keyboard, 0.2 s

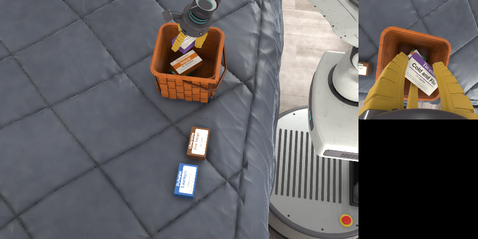R -26 1159 858, -29 95 11, -27 -19 94, 61. Camera 1994, -3 89 45, 100 4 0

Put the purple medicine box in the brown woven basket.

> a1 f7 q1 x17
